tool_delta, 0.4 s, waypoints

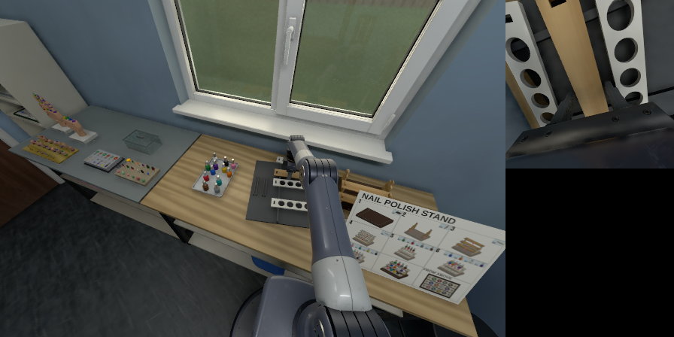R 204 785 654, 0 100 0, -18 0 -98, 57. Base. Camera 810, 0 75 66, 100 0 0

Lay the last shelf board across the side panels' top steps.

R500500500500500500485 B500500500
